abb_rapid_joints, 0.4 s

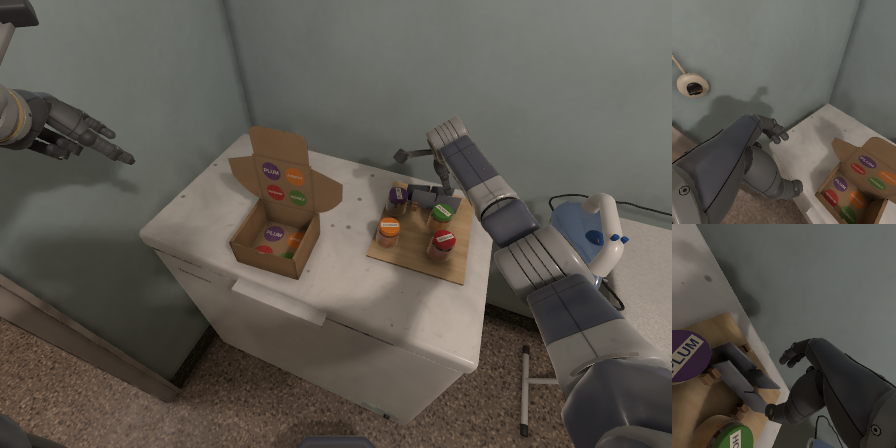R joints 12 67 -48 30 12 -59 19, 744 -293 98, -5 -35 -94, 99 -13 -1, 65, tips 15 6 124, 24 84 125, 6 88 125, -10 40 66, -21 39 60. L joints 75 87 -56 110 68 -89 86, 499 333 380, 36 -38 -85, -68 -74 4, 65, tips 15 -6 124, 24 -84 125, 6 -88 125, -10 -40 66, -21 -39 60. Torso joints 650. Base. Head 0 49. Camera 112 1 657, 65 0 -76, 0 -100 0
T_ROB_R: MoveAbsJ [12.4,67.3,-47.5,29.9,12.0,-59.2,18.6], vmax, fine, tool0;
T_ROB_R: g_MoveTo 65.3;
T_ROB_R: Set_thumb [15.1,5.8,124.4];
T_ROB_R: Set_index [23.9,84.2,125.5];
T_ROB_R: Set_middle [6.1,88.0,125.4];
T_ROB_R: Set_ring [-9.7,40.2,66.3];
T_ROB_R: Set_little [-21.0,38.8,60.0];
T_ROB_L: MoveAbsJ [74.7,87.0,-55.7,109.5,67.6,-89.3,86.0], vmax, fine, tool0;
T_ROB_L: g_MoveTo 64.9;
T_ROB_L: Set_thumb [15.2,-6.0,124.4];
T_ROB_L: Set_index [23.9,-84.2,125.5];
T_ROB_L: Set_middle [5.9,-87.5,125.3];
T_ROB_L: Set_ring [-9.7,-40.3,66.3];
T_ROB_L: Set_little [-21.0,-38.8,59.9];
Set_torso [650.0];
Set_base [0.0,0.0,0.0];
Set_head [0.0,49.5];

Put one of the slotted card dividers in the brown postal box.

T_ROB_R: MoveAbsJ [11.8,67.4,-47.0,27.6,12.7,-56.7,18.0], vmax, fine, tool0;
T_ROB_R: g_MoveTo 30.2;
T_ROB_R: Set_thumb [15.0,23.6,124.4];
T_ROB_R: Set_index [23.9,64.5,125.4];
T_ROB_R: Set_middle [6.0,68.4,125.4];
T_ROB_R: Set_ring [-9.8,40.4,66.2];
T_ROB_R: Set_little [-20.5,38.1,60.4];
T_ROB_L: MoveAbsJ [77.0,78.9,-61.2,106.7,66.3,-76.2,64.1], vmax, fine, tool0;
T_ROB_L: g_MoveTo 30.0;
T_ROB_L: Set_thumb [15.1,-23.8,124.4];
T_ROB_L: Set_index [23.8,-65.5,125.4];
T_ROB_L: Set_middle [5.8,-68.0,125.4];
T_ROB_L: Set_ring [-9.8,-40.5,66.1];
T_ROB_L: Set_little [-20.5,-38.2,60.4];
Set_torso [651.3];
Set_base [-0.2,0.3,0.0];
Set_head [0.1,49.4];
